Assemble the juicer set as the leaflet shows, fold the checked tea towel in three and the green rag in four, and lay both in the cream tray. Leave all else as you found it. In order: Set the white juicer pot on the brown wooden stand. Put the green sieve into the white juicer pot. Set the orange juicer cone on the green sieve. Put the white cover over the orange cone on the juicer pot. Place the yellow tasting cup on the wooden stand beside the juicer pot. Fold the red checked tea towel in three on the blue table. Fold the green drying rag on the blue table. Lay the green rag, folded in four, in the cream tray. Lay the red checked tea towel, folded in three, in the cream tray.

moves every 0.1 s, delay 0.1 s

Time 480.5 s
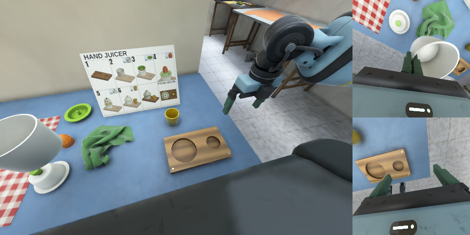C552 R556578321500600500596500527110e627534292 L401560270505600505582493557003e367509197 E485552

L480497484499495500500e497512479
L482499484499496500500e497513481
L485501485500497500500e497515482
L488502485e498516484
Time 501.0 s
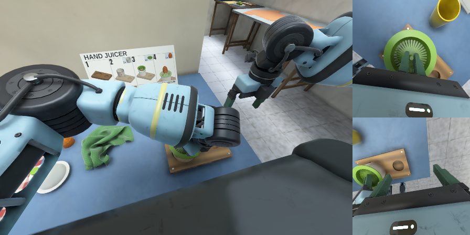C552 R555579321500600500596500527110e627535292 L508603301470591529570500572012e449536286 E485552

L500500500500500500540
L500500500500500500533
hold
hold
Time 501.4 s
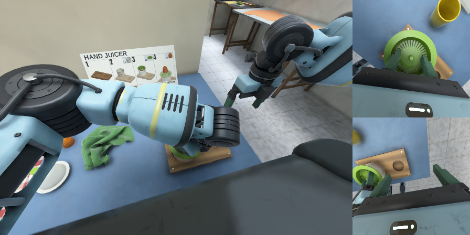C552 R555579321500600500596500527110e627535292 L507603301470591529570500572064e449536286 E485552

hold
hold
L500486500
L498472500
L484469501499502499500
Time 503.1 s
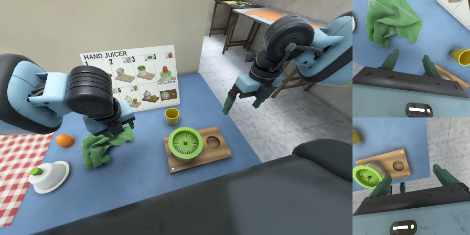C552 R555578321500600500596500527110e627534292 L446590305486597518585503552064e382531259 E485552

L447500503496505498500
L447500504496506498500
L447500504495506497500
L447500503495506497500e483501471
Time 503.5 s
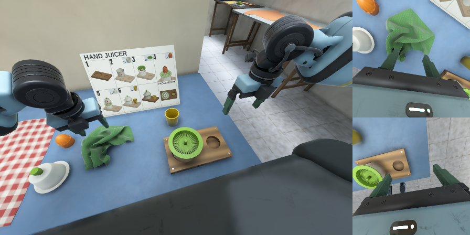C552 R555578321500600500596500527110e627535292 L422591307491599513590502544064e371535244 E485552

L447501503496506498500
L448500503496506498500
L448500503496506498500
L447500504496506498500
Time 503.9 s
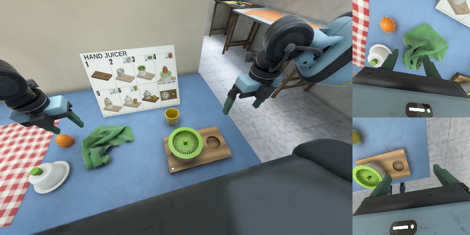C552 R555578321500600500596500527110e627535292 L399591308496600507593501536064e366536235 E485552

L448503503495506498500
L455512503496505498500e499502498
L465522502497504499500
L480525501
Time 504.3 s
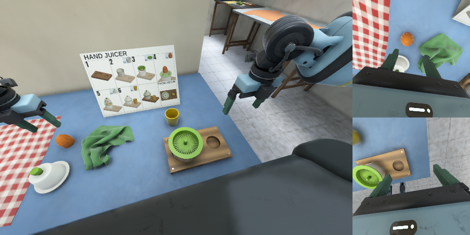C552 R555578321500600500596500527110e627535292 L378594309500600501596500528064e365538233 E485552

L494523500
L500514501
L501506500
hold
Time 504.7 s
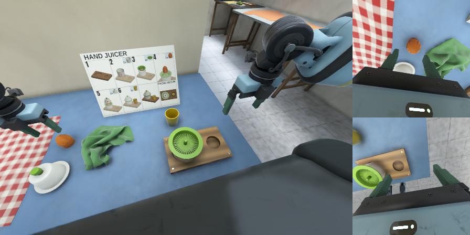C552 R555579321500600500596500527110e627535292 L375602309500600500596500527064e365540233 E485552

L500500500
hold
hold
L501512501500500500514
L501525501
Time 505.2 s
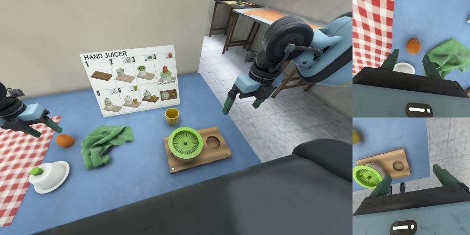C552 R555579321500600500596500527110e627535292 L375604310500600500596500527070e365541234 E485552

L501533500
L502534501
L502531501
L501524501e502506503
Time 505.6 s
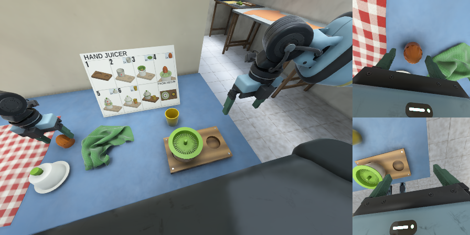C552 R555579321500600500596500527110e627535292 L376619310500600500596500527078e366547235 E485552

L500513500
L500504500
hold
hold
L500500500500500500460
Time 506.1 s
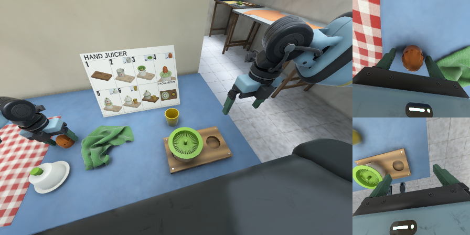C552 R555579321500600500596500527110e627535292 L376622310500600500596500527078e366547236 E485552

L500500500500500500460
L500500500500500500460
L500500500500500500460
L500500500500500500490
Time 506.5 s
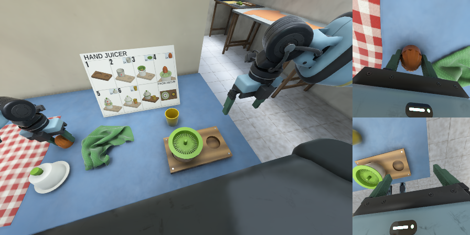C552 R555579321500600500596500527110e627535292 L376622310500600500596500527051e366547236 E485552

L500500500500500500490
L500500500500500500490
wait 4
L500486500
L500471500
L500458500
L501451499
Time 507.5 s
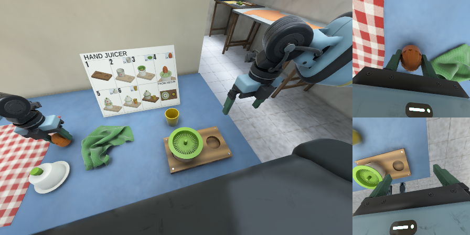C552 R555579321500600500596500527110e627535292 L376614310500600500596500527051e366544234 E485552

L506448499e499479497
L514451499e500480498
L528462498e502486503
L542476496e503490505
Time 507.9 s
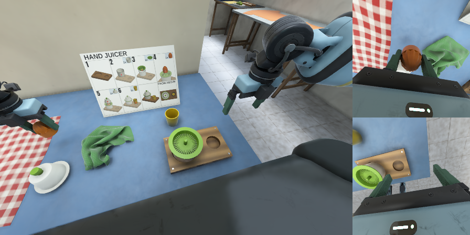C552 R556578321500600500596500527110e627534292 L380592309500600501596500527051e366536234 E485552

L550488497e505493510
L552497496e506497513
L553500496500500499500e508497516
L553500496e510498519
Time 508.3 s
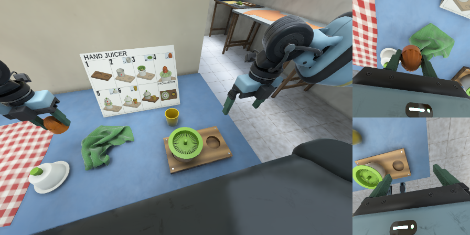C552 R556578321500600500596500527110e627534292 L402587308499600500596501527051e368534239 E485552

L554500496e513497523
L554501496e515498525
L553499496e518495526
L553499496
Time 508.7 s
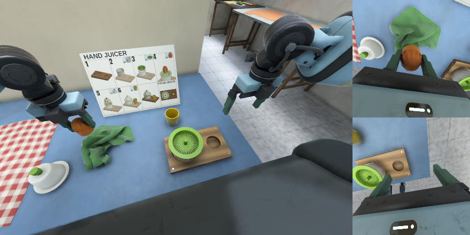C552 R556578321500600500596500527110e627534291 L426587306500600500596500527051e375532250 E485552

L553500496
L553502495
L553499496e529495529
L554500496e533494529
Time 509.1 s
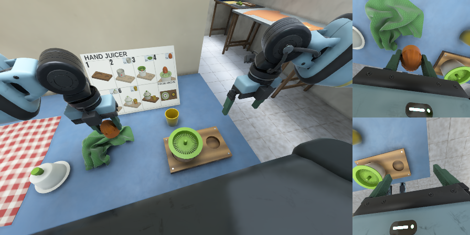C552 R555579321500600500596500527110e627535292 L449588304500600500596500527051e386531263 E485552

L554500496e536494528
L553499496
L552500496
L553500495
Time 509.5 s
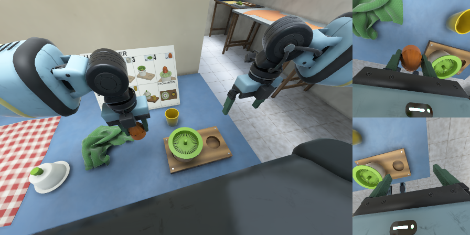C552 R555579321500600500596500527110e627535292 L473588303500600500596500527051e403529275 E485552

L554500495
L553500496
L552500496e546496513
L548502496
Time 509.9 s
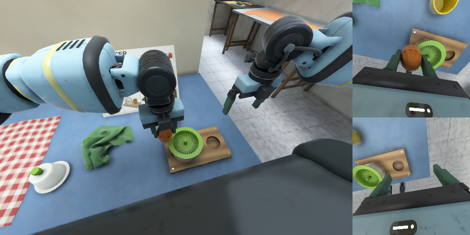C552 R555579321500600500596500527110e627535292 L496588301500600500596500527051e424529283 E485552

L532509497
L514515498
L503512500
hold
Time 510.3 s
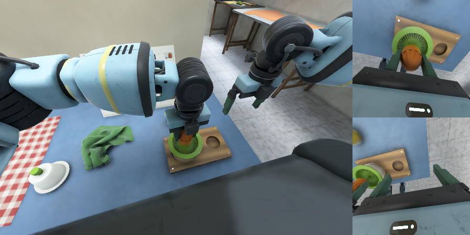C552 R555579321500600500596500527110e627535292 L508592300500600500596500527051e432531285 E485552

hold
L500500500
hold
hold
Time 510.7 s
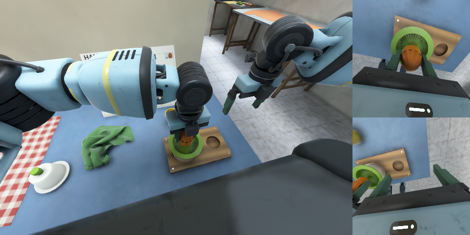C552 R555579321500600500596500527110e627535292 L508593300500600500596500527051e432531285 E485552

L500501500
L501503501
L502505502
L502505501
L501505501
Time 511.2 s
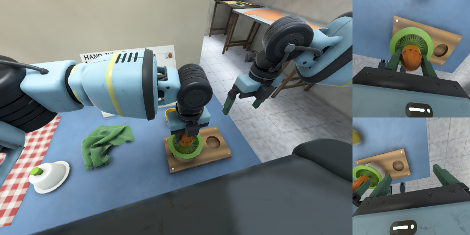C552 R555579321500600500596500527110e627535292 L508595300500600500596500527051e433532285 E485552

L501505500
L500505500
L500505500
L500505500
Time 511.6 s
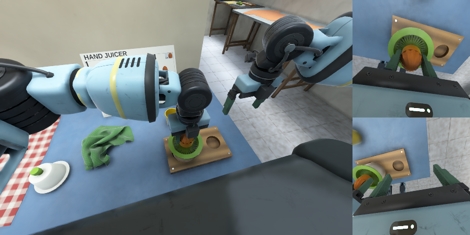C552 R555579321500600500596500527110e627535292 L509597300500600500596500527051e433534286 E485552

L500505500
L500505500
L500505500
L500505500
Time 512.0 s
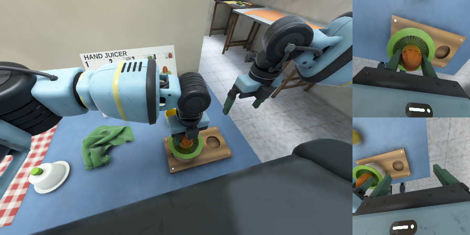C552 R555579321500600500596500527110e627535292 L509599300500600500596500527051e433535286 E485552

L500505500
L500505500
L500504500
L500504500
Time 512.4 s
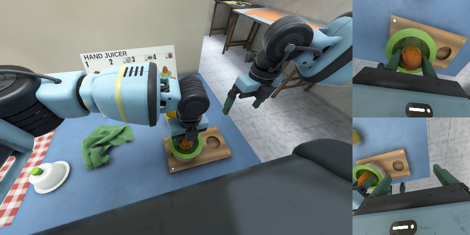C552 R555579321500600500596500527110e627535292 L508601300500600500596500527051e433536286 E485552

L500505500
L500505500
L500500500
hold
hold
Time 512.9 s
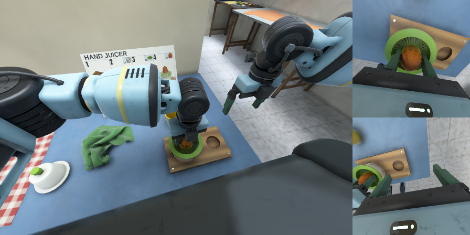C552 R555579321500600500596500527110e627535292 L509602300500600500596500527051e433537286 E485552

hold
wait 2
L500500500500500500513
hold
hold
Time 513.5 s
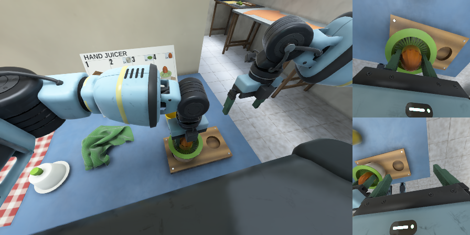C552 R555579321500600500596500527110e627535292 L509602300500600500596500527064e433537286 E485552

hold
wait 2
L500486500500500500496
L499470500
L493459499
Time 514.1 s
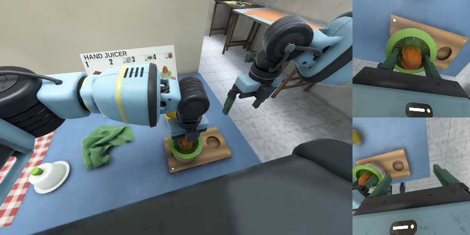C552 R555579321500600500596500527110e627535292 L509597300500600500596499527060e433534285 E485552

L483457496
L467468493e468480491
L454484491
L448495490
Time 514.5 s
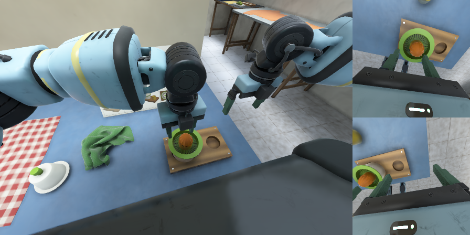C552 R555579321500600500596500527110e627535292 L498582298500600501596499527060e419526281 E485552

L446499490
L446500489
L446500489e452502473
L446501489e452501468
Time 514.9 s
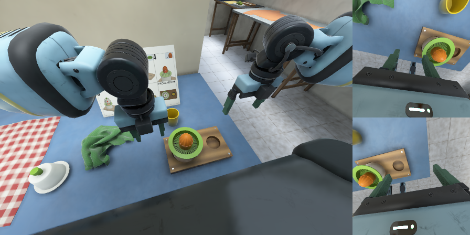C552 R555578321500600500596500527110e627535291 L475581293501600501596499527060e397527271 E485552

L446501489e455503465
L446501490e458505462
L446500490e461506459
L446500489e465504456
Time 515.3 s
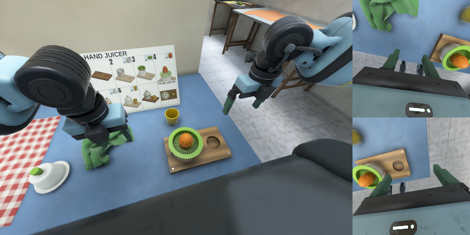C552 R555579321500600500596500527110e627534292 L451582289501600500596499527060e378530254 E485552

L446501489
L446500489
L446500489
L446500489
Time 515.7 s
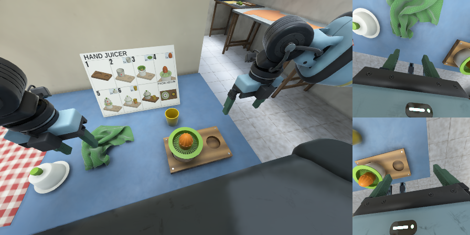C552 R555578321500600500596500527110e627535292 L427581283501600500596499527060e365533232 E485552

L446500489500500501500
L446500489
L446500489
L446501489
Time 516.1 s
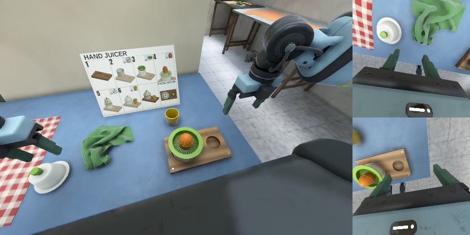C552 R555578321500600500596500527110e627535292 L404581279501600501596499527060e360537212 E485552

L449505490
L460519492
L473534495
L487535498
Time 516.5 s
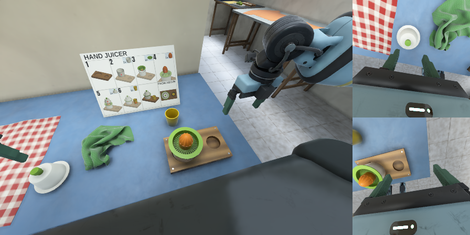C552 R555578321500600500596500527110e627535292 L384587275501600500596499527060e360540201 E485552

L497526499
L500514500e499498500
L500505500500500501500
hold
